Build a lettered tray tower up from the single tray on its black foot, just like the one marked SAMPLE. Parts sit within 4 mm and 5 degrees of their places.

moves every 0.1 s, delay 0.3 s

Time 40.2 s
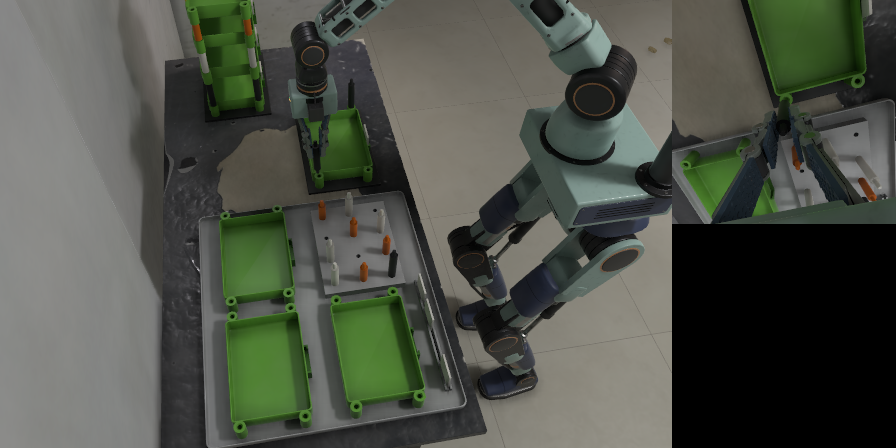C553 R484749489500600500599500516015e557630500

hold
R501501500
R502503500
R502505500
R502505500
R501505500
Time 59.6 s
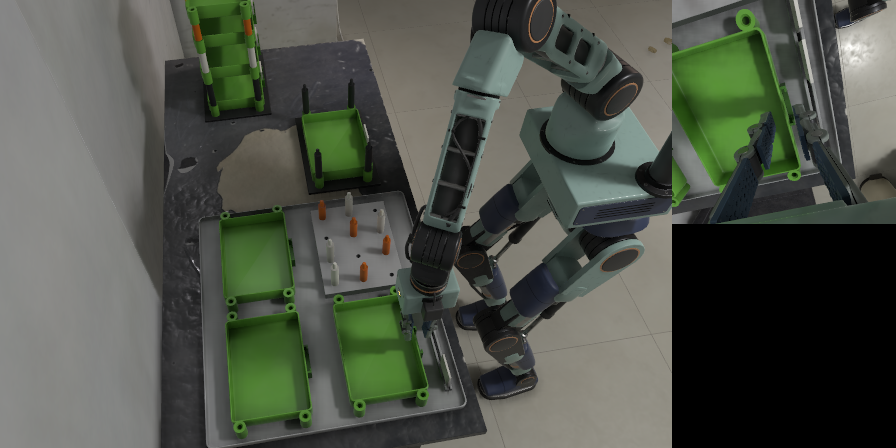C553 R536763381500600500599500516026e560629436

R499519500
R499513500
R501506500
R501502500
hold
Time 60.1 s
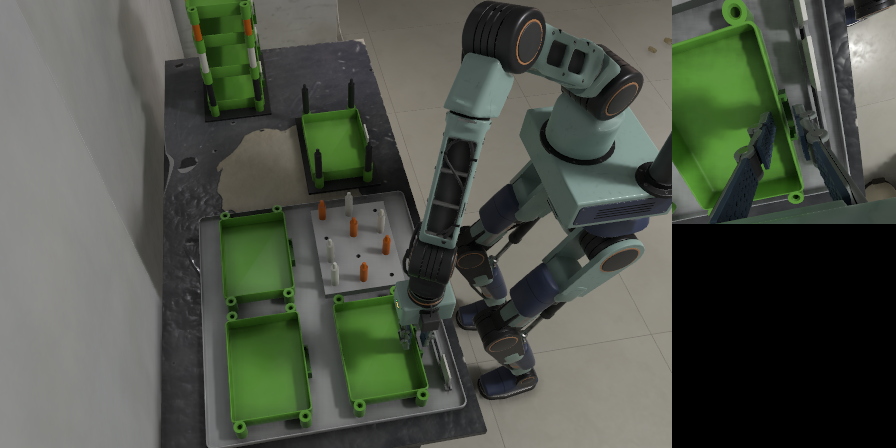C553 R535774382500600500599500516026e557635432

R500500500500500500474
hold
hold
hold
hold
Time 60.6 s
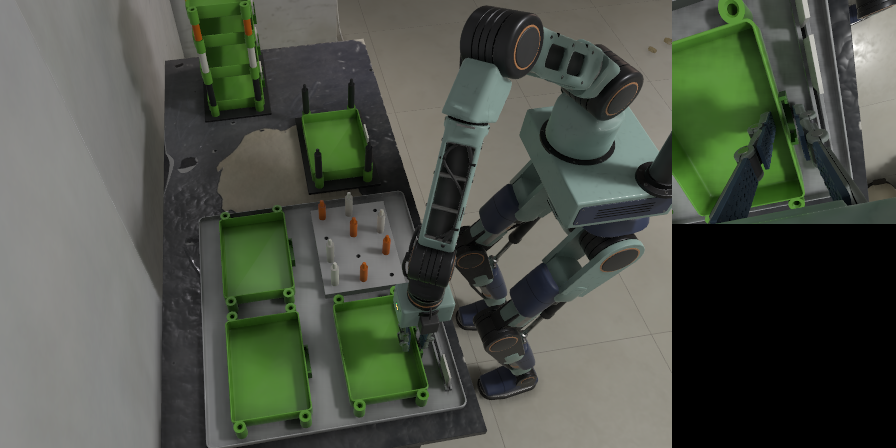C553 R536776382500600500599500516020e557636431

hold
R500498500
R500490500
R500479500
R499467502
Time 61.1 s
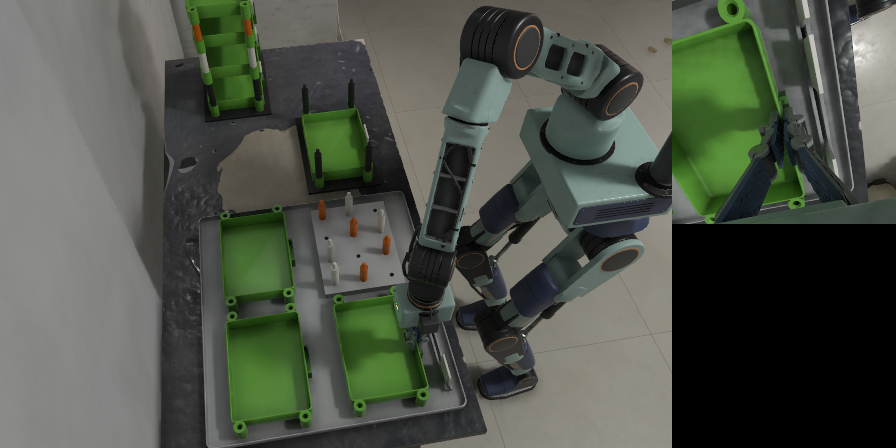C553 R536775382500600500599500516002e557635431

R499458504
R499454509
R498453515
R497458524
R495464532
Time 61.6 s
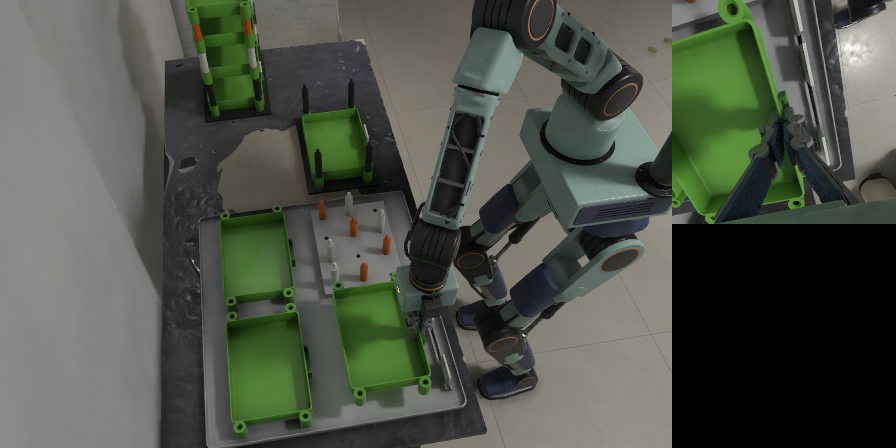C553 R535757384500600500599500516002e563624440

R493475541
R493486546
R493493548
R492496550
R492498550
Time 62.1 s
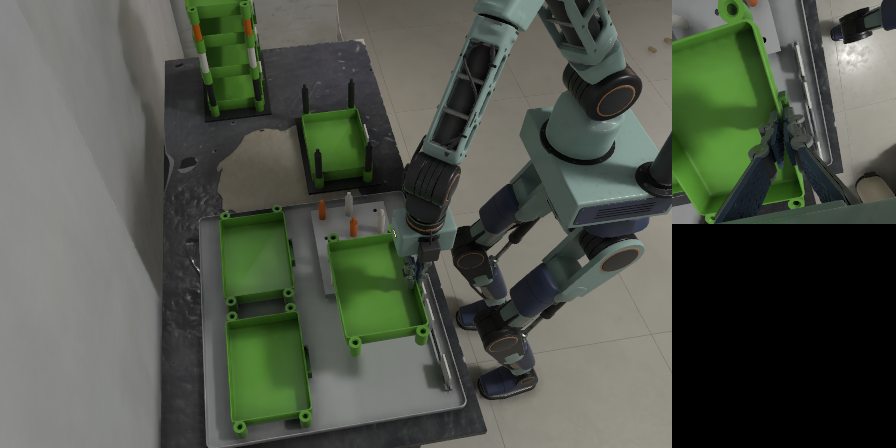C553 R532741402500600499599500516002e572612456

R493498549
R493498549
R493497550
R493498550
R492498549
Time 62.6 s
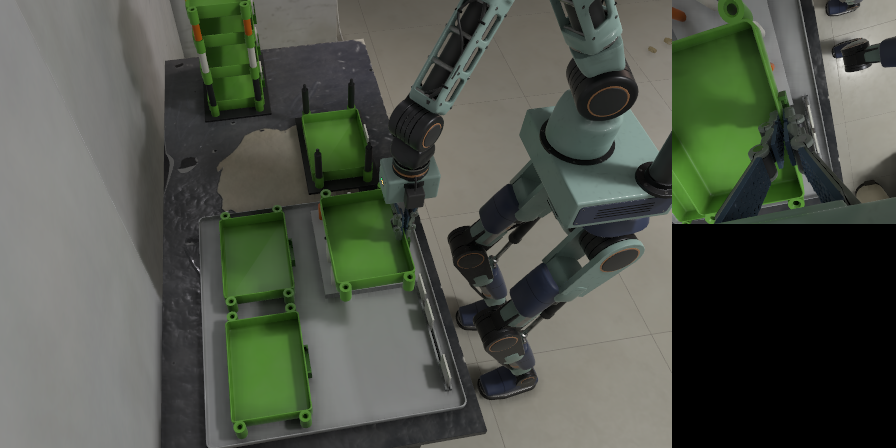C553 R528740429500600499599500516002e578607468

R493498549
R493497549501501500500
R492497550
R492498550500500500500
R492498550
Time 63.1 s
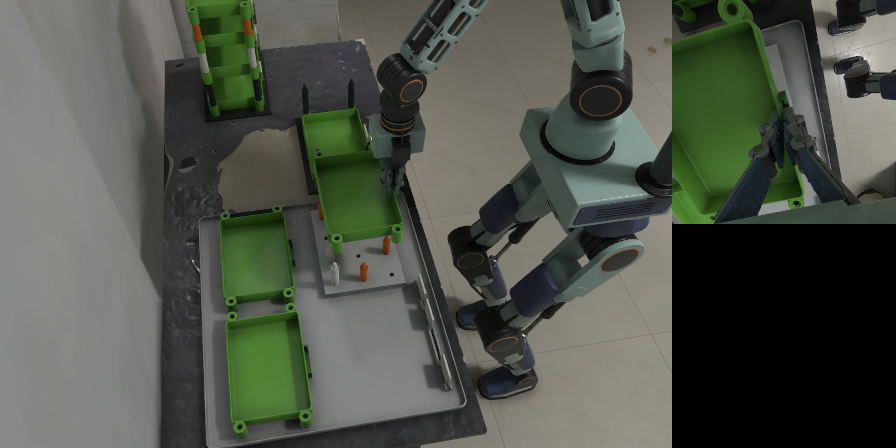C553 R524739456500600500599500516002e582606479

R493498550e503503521
R493497549
R493497549
R492498549
R492498550
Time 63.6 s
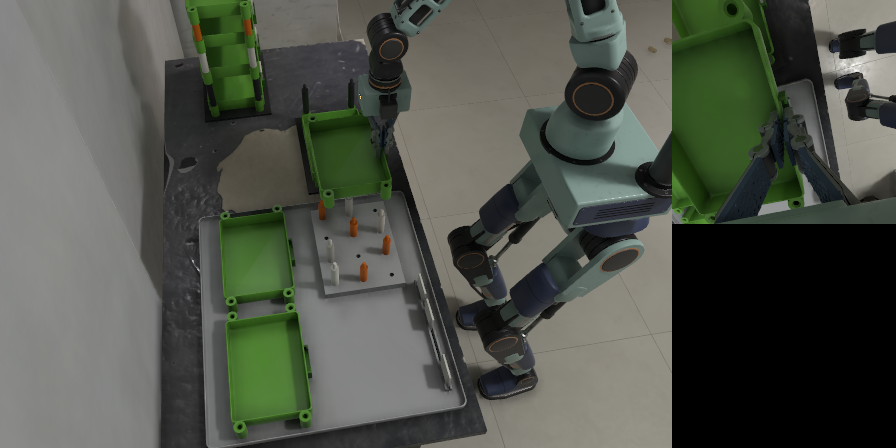C553 R520738484500600499599500516002e583607490

R493498550
R493498548
R493500544
R494502538
R497507525
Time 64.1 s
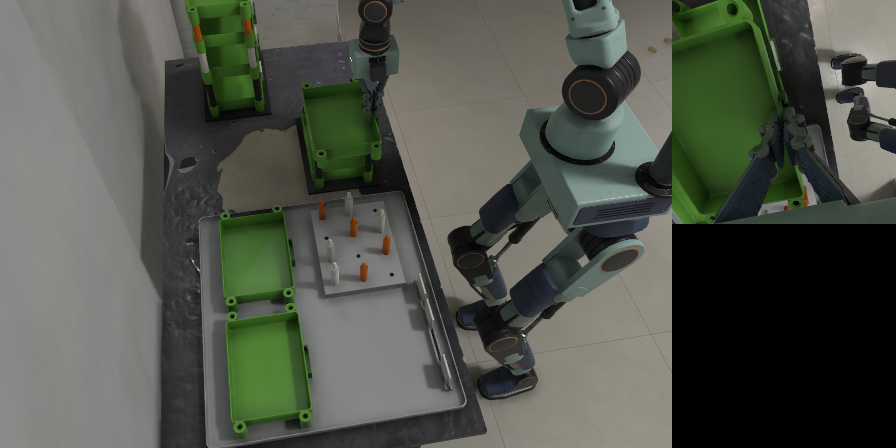C553 R516737510500600499599500516002e583611500

R498509512
R499506503
hold
hold
hold
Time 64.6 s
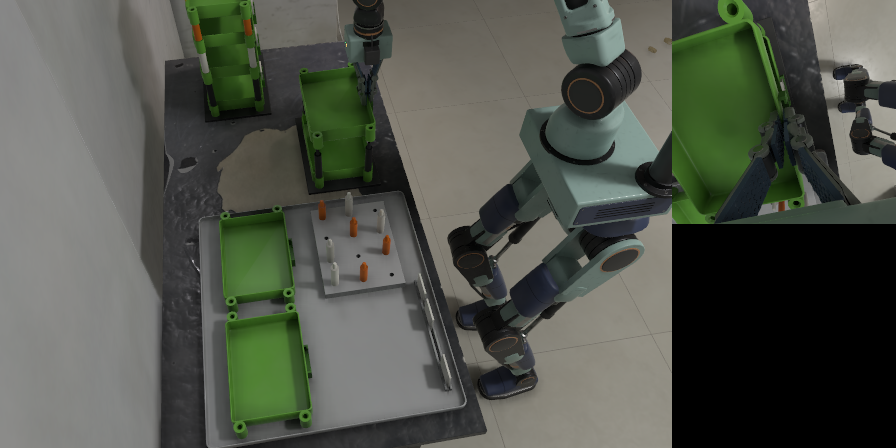C553 R514740522500600500599500516002e581615506

R500500500
R499501500500500501500
R499503500500500502500
R499504500500500502500
R500504500
R500504500
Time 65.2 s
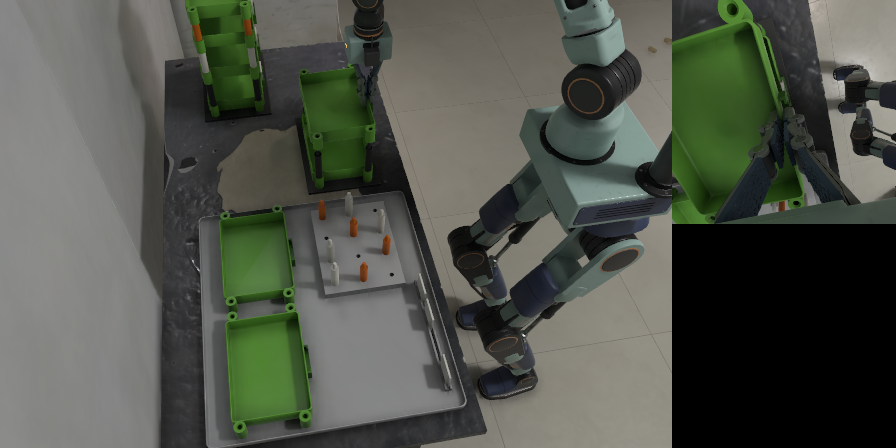C553 R513741522499600500599501516002e580615506

R500504500
R500504500
R500504500
R500504500
R500504500
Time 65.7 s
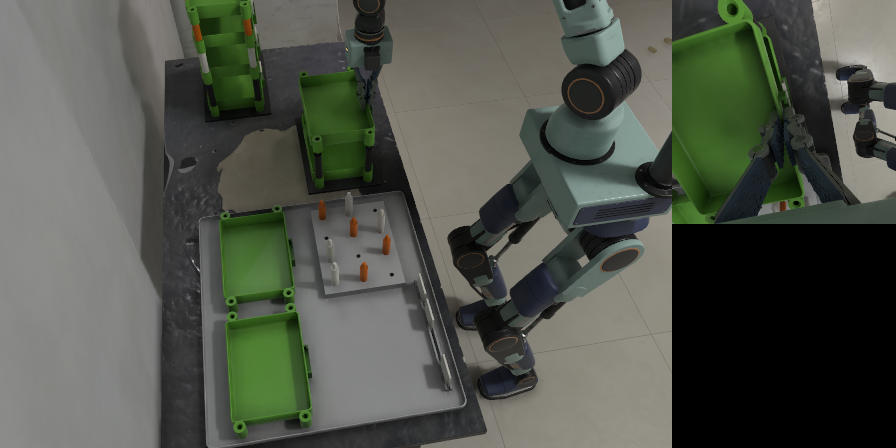C553 R514743522498600500599502516002e580616507

R500505500
R500505500
R499504499
R499503499
R500502500
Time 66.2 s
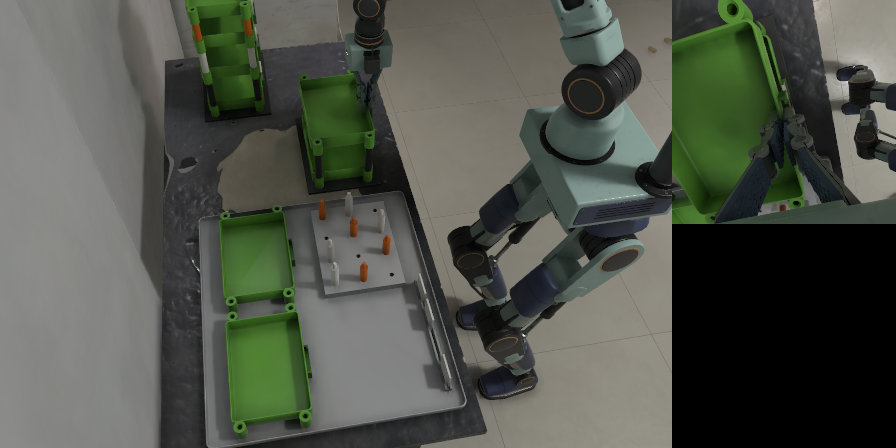C553 R514746522498600500599501516002e578617508

R501502500
hold
hold
R500500500
hold
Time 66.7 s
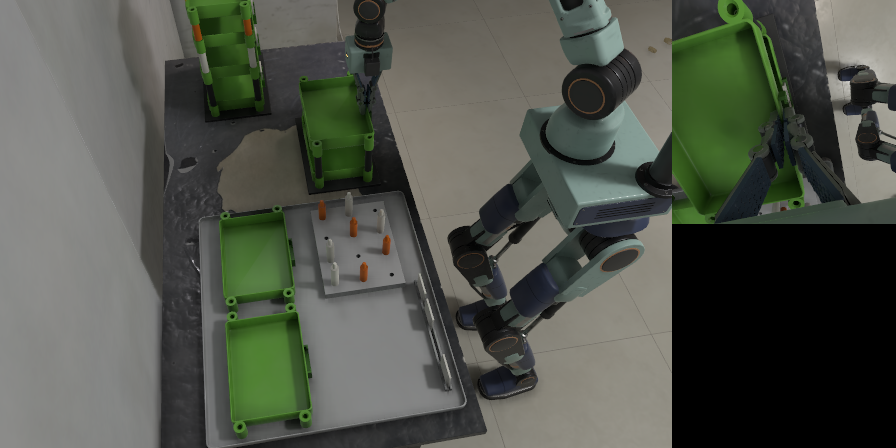C553 R513747522498600500599502516002e578617508

hold
hold
R500500500500500500520
hold
hold
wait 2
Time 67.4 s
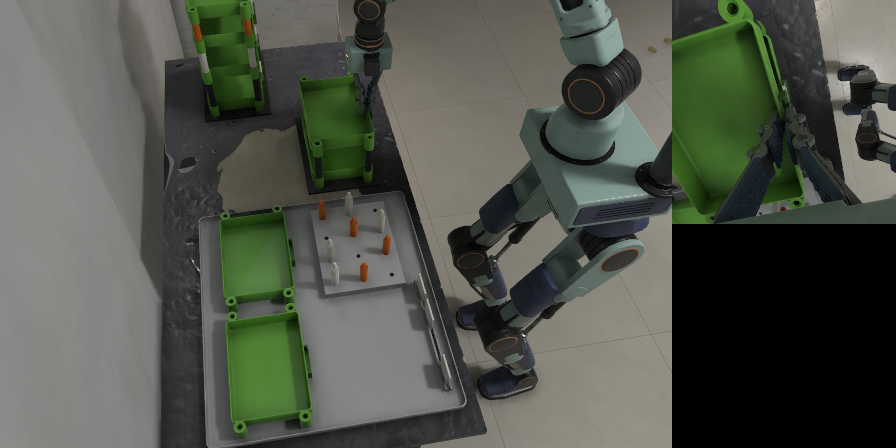C553 R513747522498600500599502516016e578617508

R500492500
R500481499
R501473496
R502472492
R505477481
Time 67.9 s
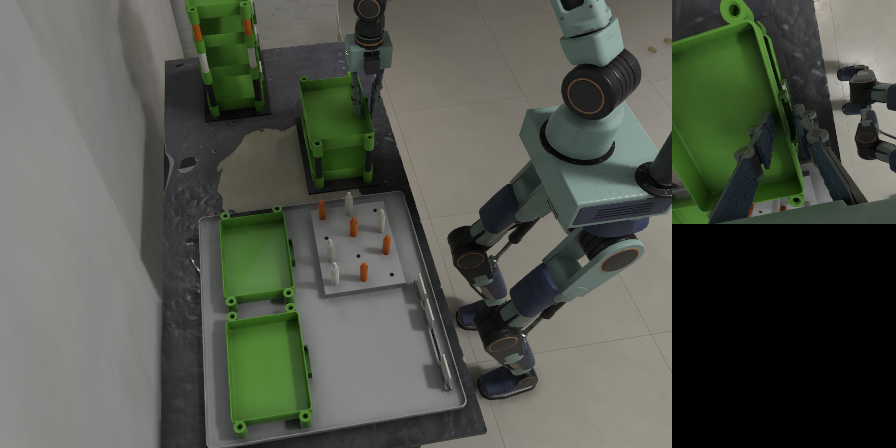C553 R513743522498600500599502516026e580615507

R508485468
R511494457
R512501450
R513506448
R513509448
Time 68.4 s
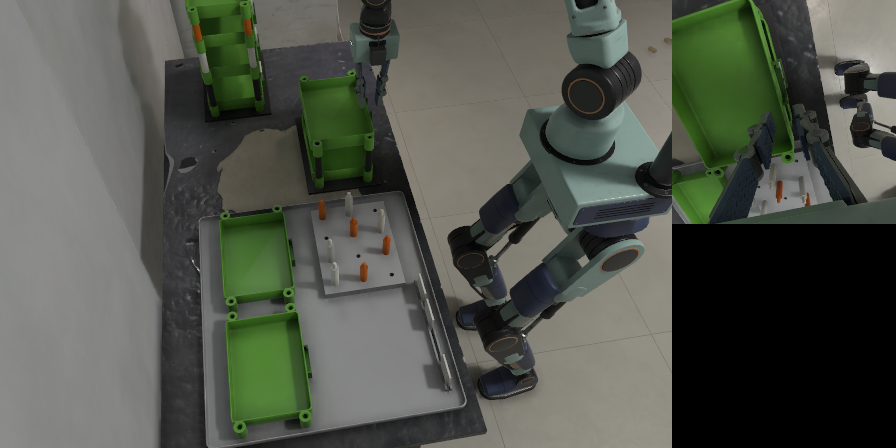C553 R517733509498600500599502516026e587608497

R513511449
R512513449
R512514450
R512514449499500499500
R512514450
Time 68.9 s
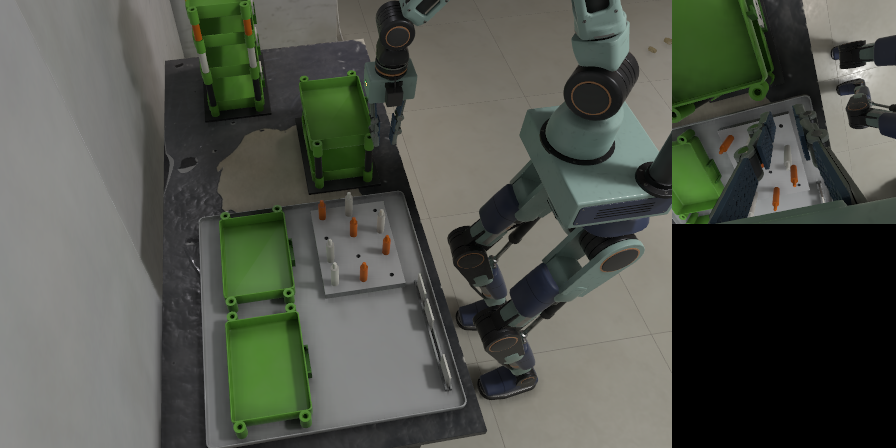C553 R524738481498600501599502516026e587605487

R512515449
R513515449
R513514449
R512514449500499500500
R512514450
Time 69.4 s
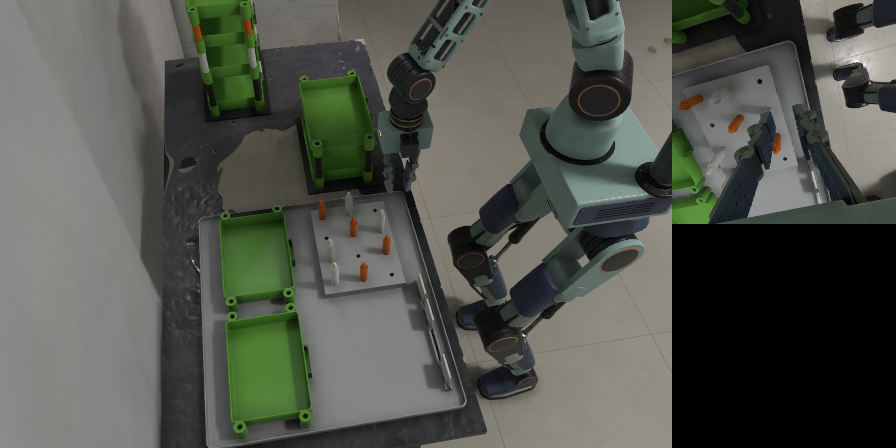C553 R531746453499600500599501515026e580606477

R512515449
R512516451
R511519453
R510521458499500500500
R507521469
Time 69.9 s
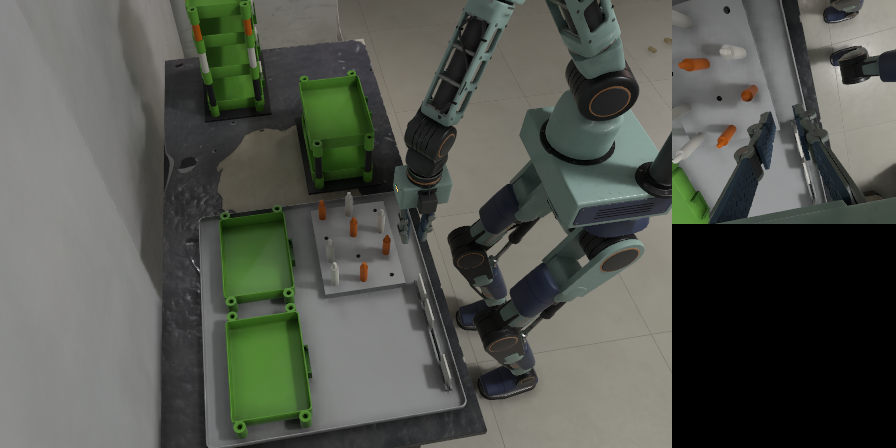C553 R538754426500600501599500516026e572611461

R504518483
R501511494
hold
R500500500
hold
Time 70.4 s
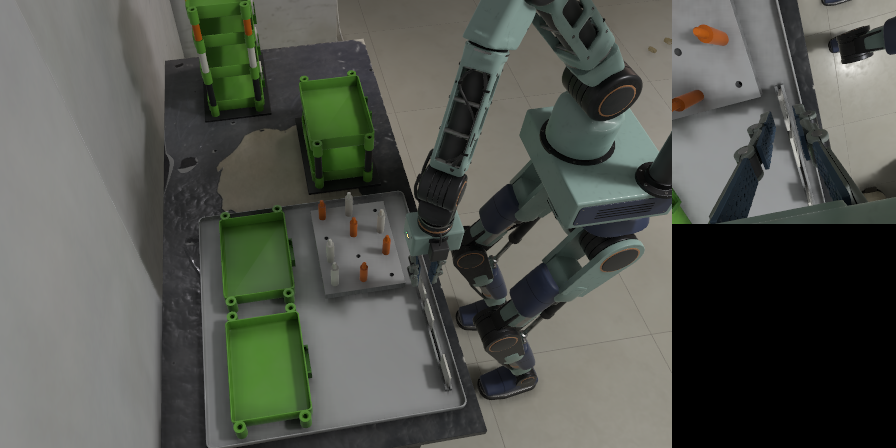C553 R541764412500600501599500516026e566618449

hold
R500506501
R500513501
R500515500500501500500
R500511500
R500507501
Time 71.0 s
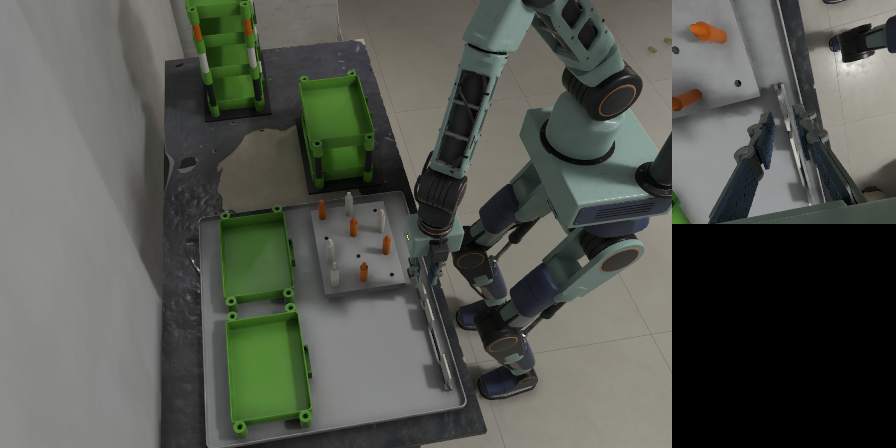C553 R541766412500600500599500516026e565620448

hold
hold
R500499500500500500474
hold
R500500500
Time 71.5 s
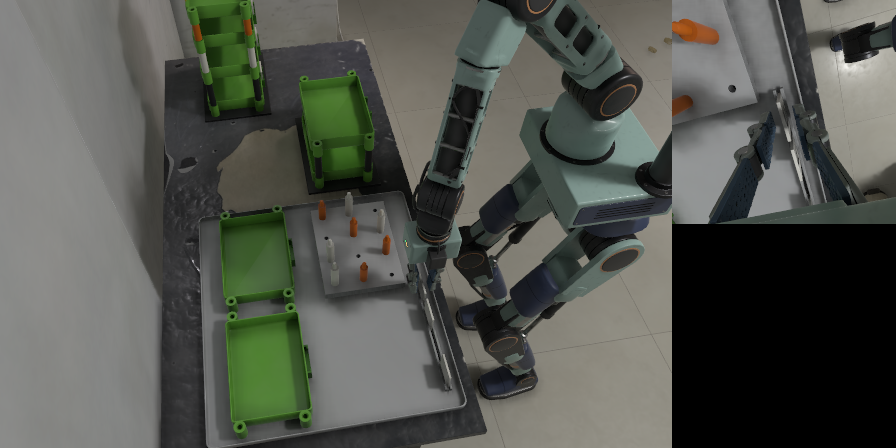C553 R541770412500600500599500515026e563621446

hold
hold
hold
hold
hold
R500499500
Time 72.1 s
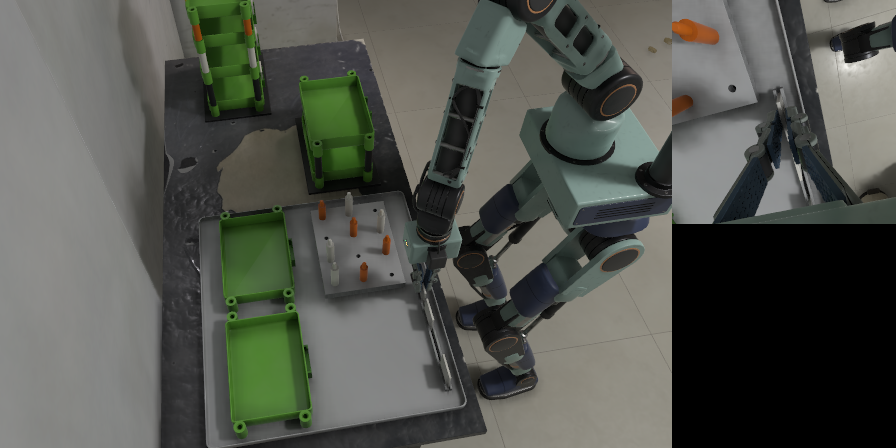C553 R541770412500600500599500515003e563621446

R500491500
R500480500
R500471503
R498467509
R496466519
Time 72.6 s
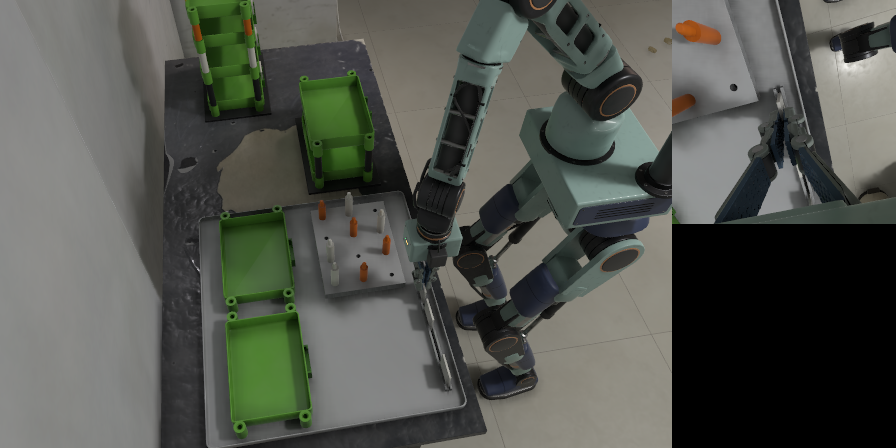C553 R541766412500600500599500515003e565619448

R493468529501500499500
R491471539502500500500
R490475544502500500500
R489479547502500500500
R488481549503500499500
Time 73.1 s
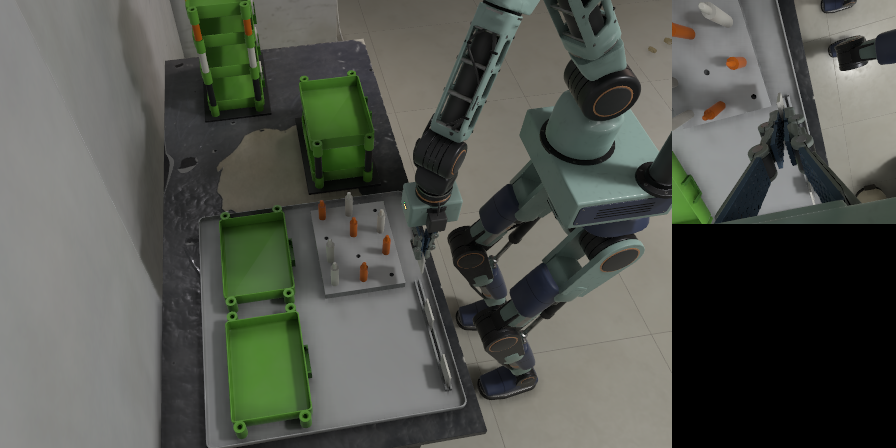C553 R538748424499600501599501515003e577608462

R488483549503500500500
R488485549503500500500
R489487550503500500500
R488487550
R488488550503500500500
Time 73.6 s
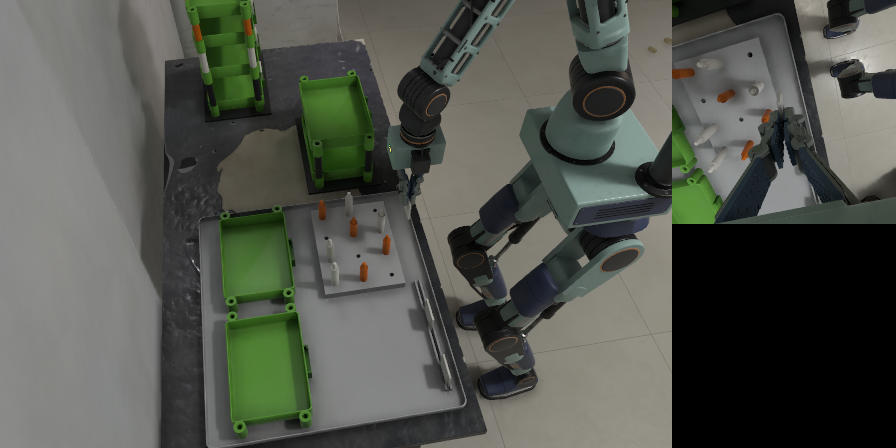C553 R532738451499600505599500516003e587603473

R488488551503500501500
R488488551503500501500
R488488551
R488489550503500500500
R488489551503500500500
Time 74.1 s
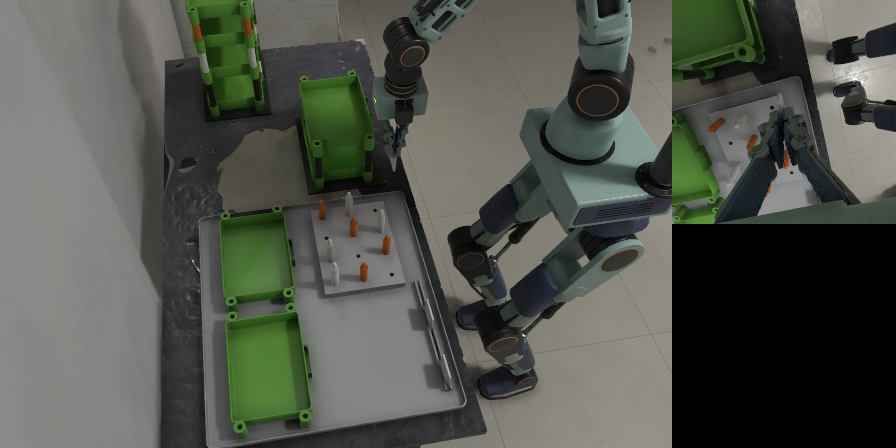C553 R525731479498600508599500516003e591602479

R487490551503500500500
R488492551
R488497550502500501500
R489504545502500501500
R492510532
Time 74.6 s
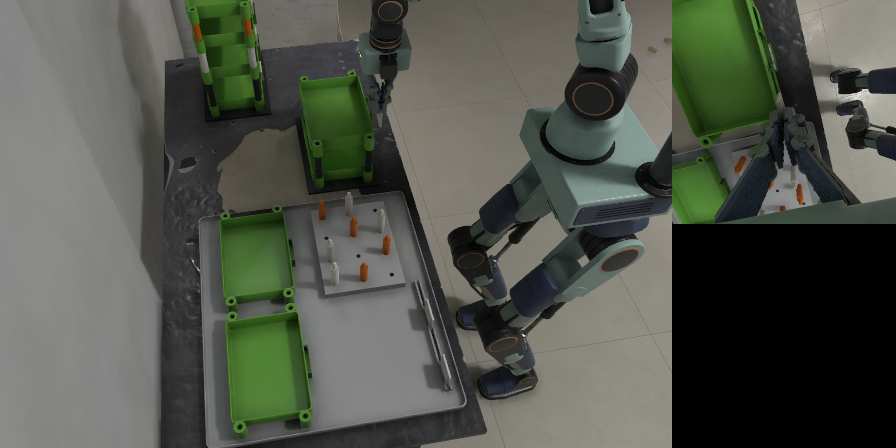C553 R519726506499599512599499516003e590604487

R495513516e492507513
R498509506
R500504501
hold
R500500500
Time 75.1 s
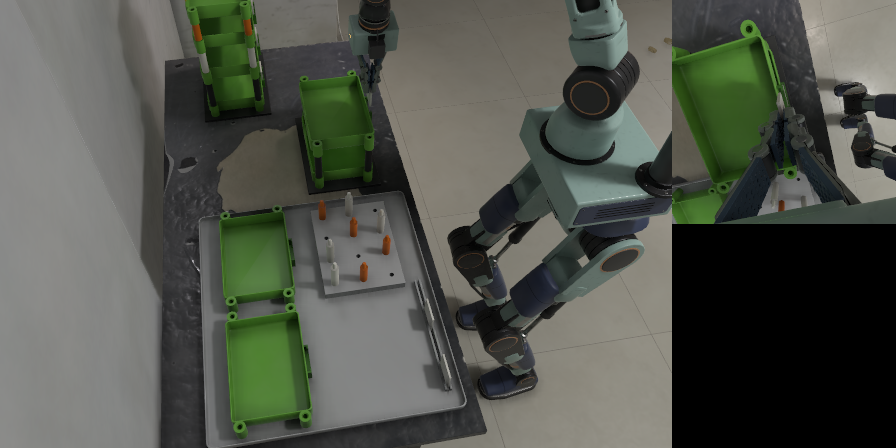C553 R515730521498599513599500516003e585608494

hold
R499501500
R499503500501500500500
R499505500
R500506500
R499505500
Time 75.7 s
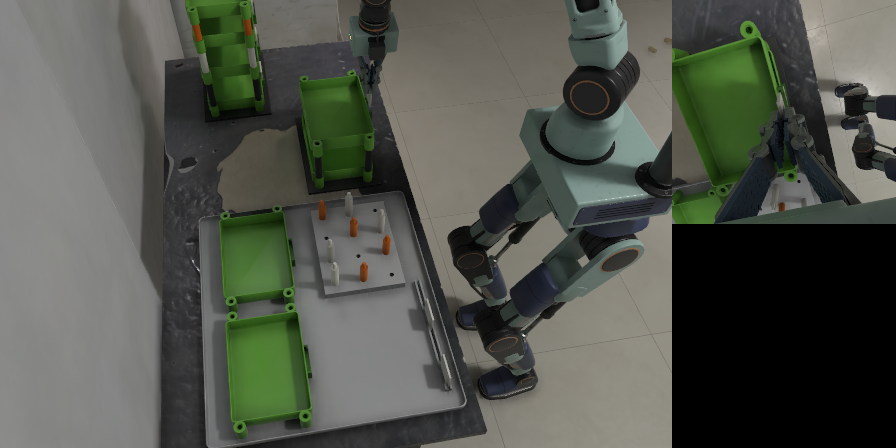C553 R515730521498599514599500516003e584608494

R498505500
R499505500
R499505500
R500504499
R500504499
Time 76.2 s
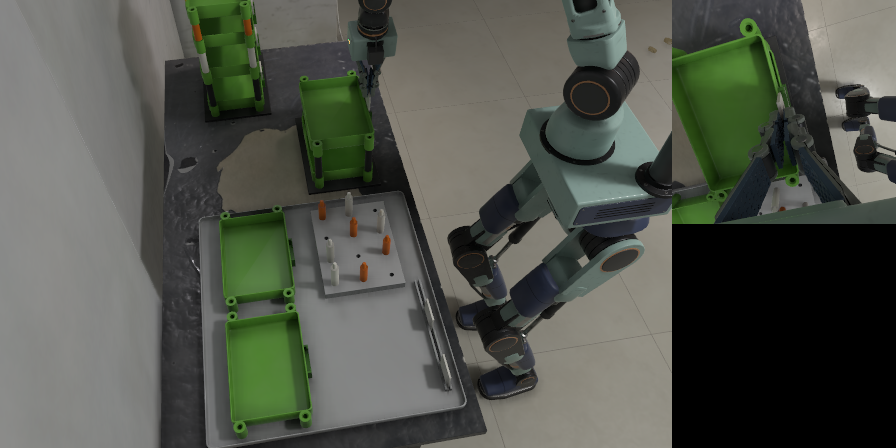C553 R514733521498599515599500516003e583609495

R500504500498500500500
R500504501496500500500
R500504503494500500500
R500505503494500499500
R501505503494500499500
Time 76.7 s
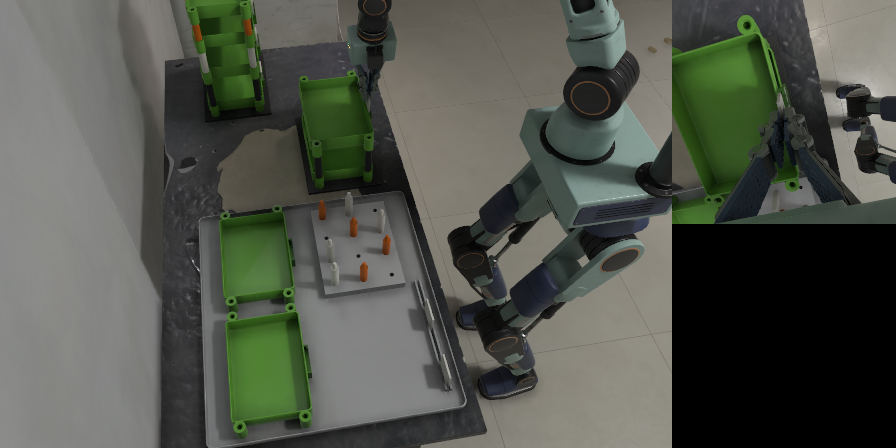C553 R514736521498599513599500516003e582610497

R500505502495500499500
R500505502496500499500
R500505502
R500505501
R500504500
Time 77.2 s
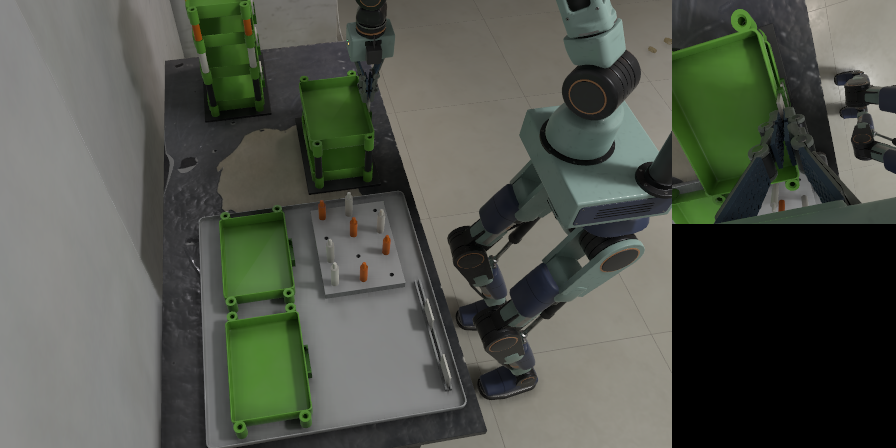C553 R514738523499600502599500516003e581613503

R500503500
hold
hold
R500500500
hold
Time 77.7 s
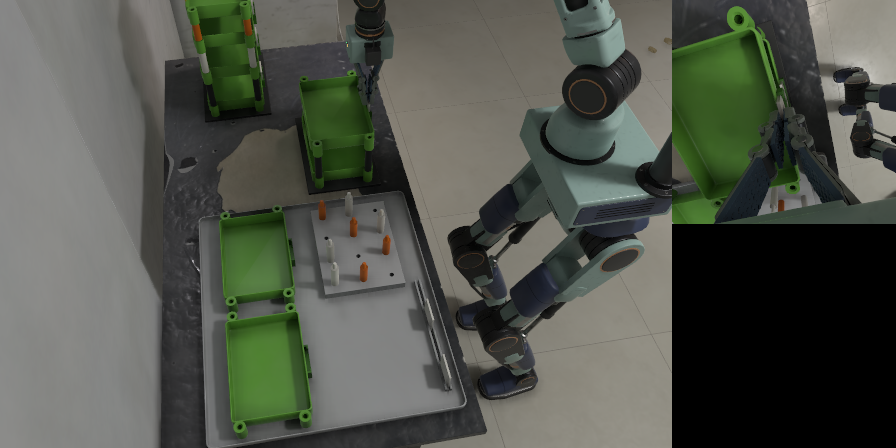C553 R514740523500600501599500516003e580614504

hold
hold
R500500500500500500532
hold
hold
hold
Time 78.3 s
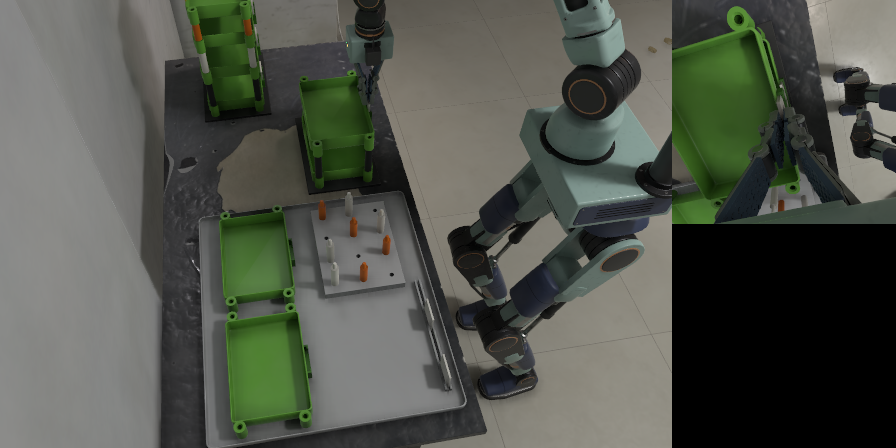C553 R514740523500600502599500516007e580614504

hold
hold
R500498500
R500492498
R499485495
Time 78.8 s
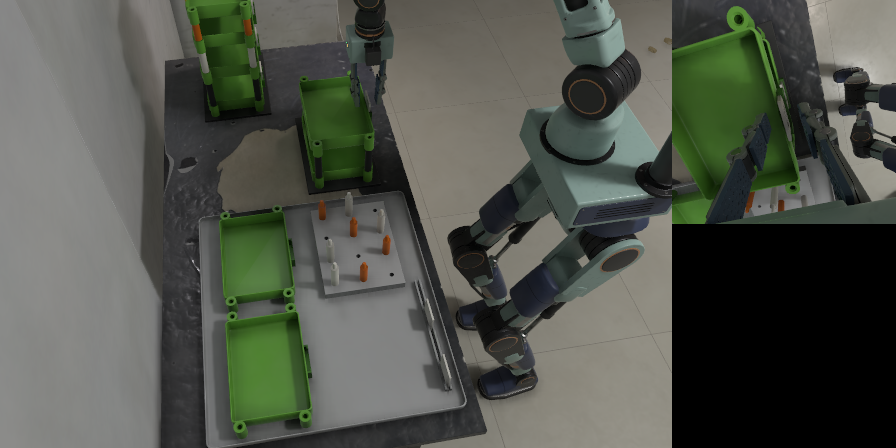C553 R514740523500600502599500516038e580614504

R498483488
R496485480
R494491472
R493496464499500500500
R492501457
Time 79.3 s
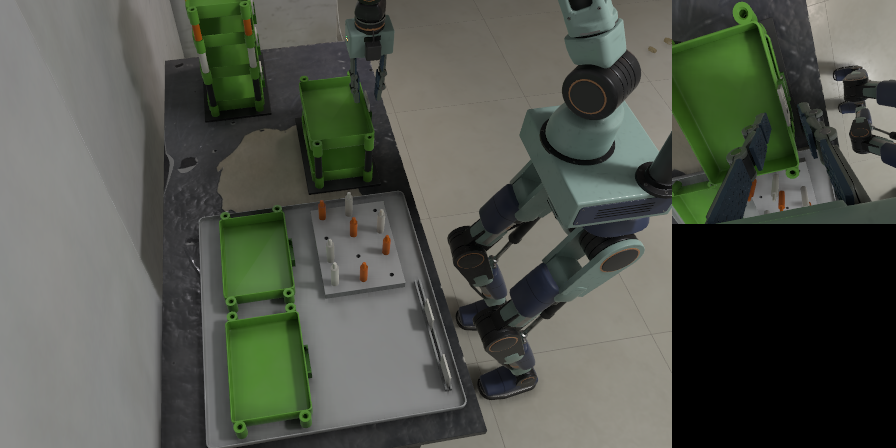C553 R513733518499600502599500516038e583611500

R491504453
R491508452
R491510452
R491513452
R491515454
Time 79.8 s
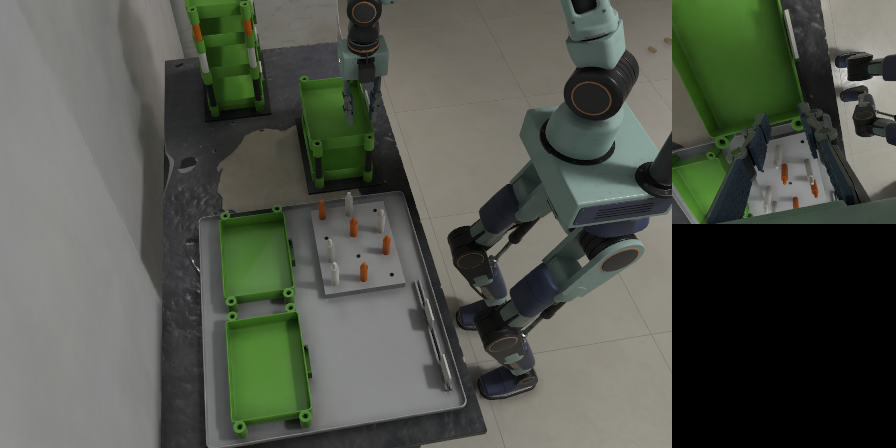C553 R509734495500600501599500516038e579610492

R492517456
R492519461499500500500
R494522469
R495523478
R498520487
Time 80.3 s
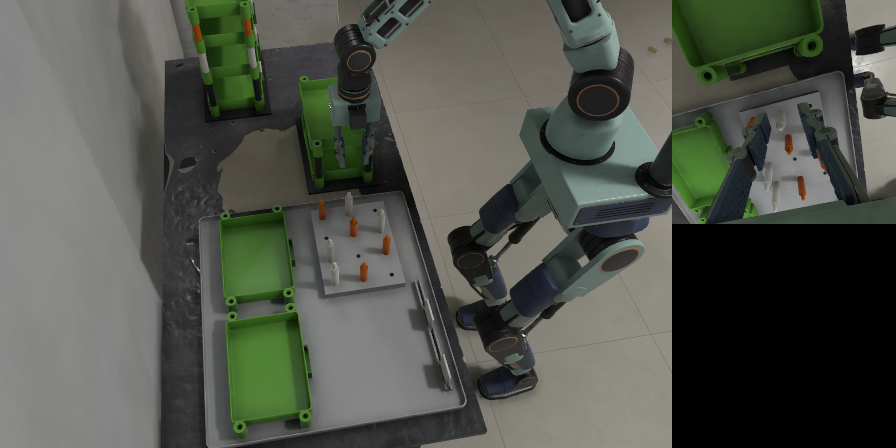C553 R505742470500600501599500516038e569614484

R499515494
R500509498
hold
hold
hold
